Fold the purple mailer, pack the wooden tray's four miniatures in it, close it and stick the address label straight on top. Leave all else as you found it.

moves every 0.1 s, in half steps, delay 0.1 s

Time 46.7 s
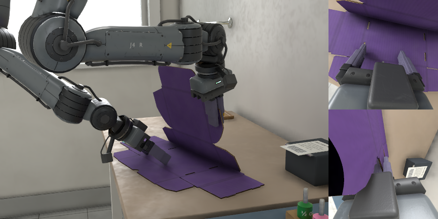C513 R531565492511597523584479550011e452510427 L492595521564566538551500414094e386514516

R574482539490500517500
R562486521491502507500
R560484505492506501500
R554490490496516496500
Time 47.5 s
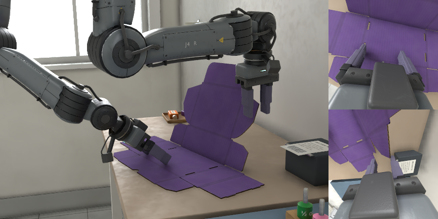C513 R557562495506599514594490534041e475515443 L493595521564566538551500414094e386514516

R514520465510560499540
R504524464514568504540
R502524464514570504540
R501518474510552503527
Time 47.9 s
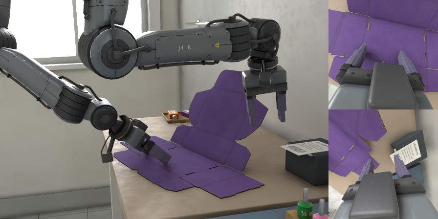C513 R561566488514597517599487490068e471515441 L493595521564566538551500414094e386514516

R499508488
R498502496500504500500
hold
hold
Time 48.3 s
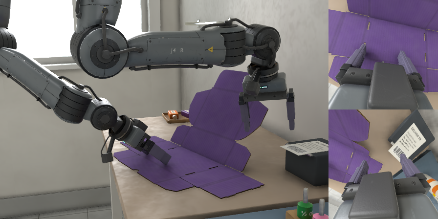C513 R562568485517597518594490467094e468515441 L493595521564566538551500414094e386514516

hold
R498502500
hold
Re502500496
Re505500491
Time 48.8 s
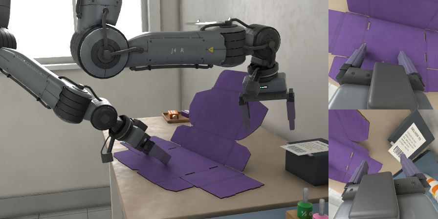C513 R562568485517597518594490467094e468515441 L493595521564566538551500414094e386514516

Re509502489
Re511502489
Re515502492
Re517502492
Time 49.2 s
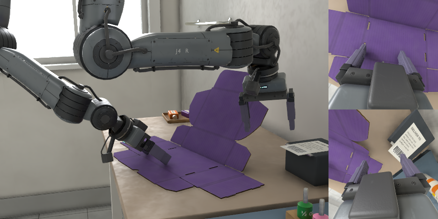C513 R562568484517597518594489467094e470515438 L493595521564566538551500414094e386514516

Re523502489
Re523502489
Re523500491
R492510497506520503500e511500477
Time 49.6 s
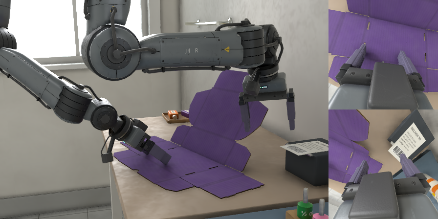C513 R562568485517597518594489467094e474516435 L493595521564566538551500414094e386514516

R485524492509548505500e490498463
R479534488511562507500e477496459
R479534489513566508500
R481534490513566506500
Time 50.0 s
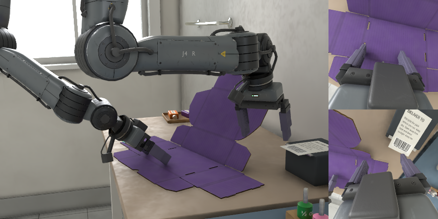C513 R559573483520596518576496435094e473515428 L493595521564566538551500414094e386514516

R481534490511566505500
R479534488511566507500
R481534490513564508500
R507532507510544503500
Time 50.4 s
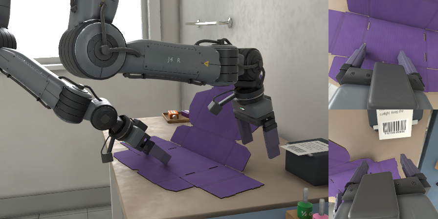C513 R555581481524596516533507406094e468514423 L493595521564566538551500414094e386514516

R543530531502518500500
R542536533
R510548519
R472540497504500498500
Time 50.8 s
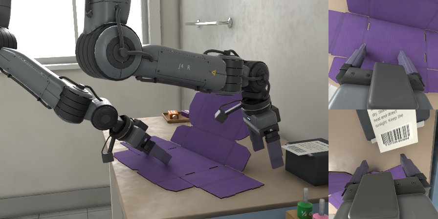C513 R562589487525596515519510402094e474515428 L494595522564566539551500414094e386514516

R456514481511504495500
R449500474513504491500
R439502471513502491500
R435504474513496489500
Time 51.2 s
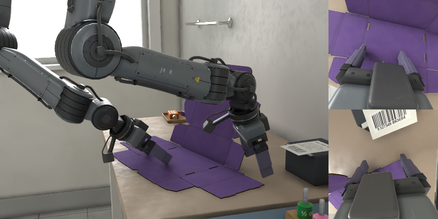C513 R554590483531593522517518403094e465514426 L494595521564566538551500414094e386514516

R438504481512490487500
R442500493506484487500
R447492504500480486500
R451494522494476485500
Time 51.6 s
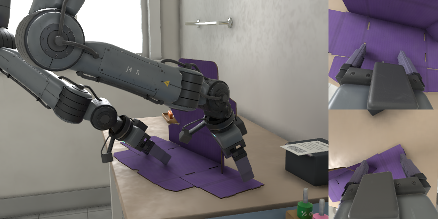C513 R541590481537587532526523406094e451509419 L493595521564566538551500414094e386514516

R454504545487474486500
R466516568481474490500
R484520587479476493500
R502520571487484486500
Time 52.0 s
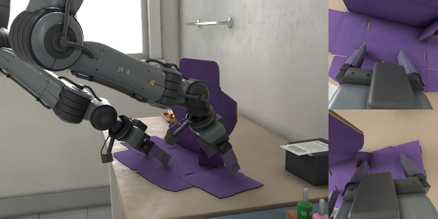C513 R534591492539587530545510411094e450508417 L493595521564566538551500414094e386514516

R511518540505494476500
R502496486500496498500 L495514505490500517500
R488464444482492530500 L508494519480500534500e513504524
R496452431479492540500 L528490537472500547500
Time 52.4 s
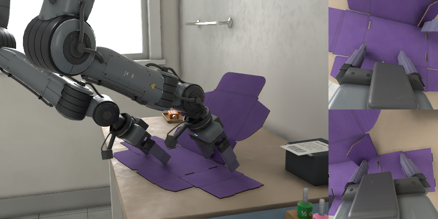C513 R534592496540587529551505414094e455511420 L493596522559573535552500414094e386514517

R503460438488494533460 L541494549465500556500
R478480451488472517460 L547506550460500564500
R435500468485442504460 L552512550460500566500
R416510480484424498500 L539508531470500547500
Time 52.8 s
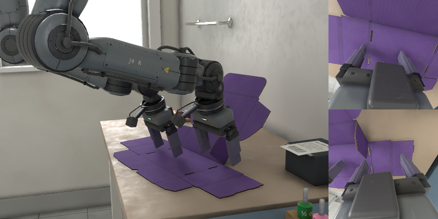C513 R530585484518596522565505424094e453509417 L502596533520597513552501414094e402515521

R411512488484420498460 L517500508
R402518491482420500460 L496504500498500504500
R399522500482420502460
R405522507482420502460 L502500502500500500500
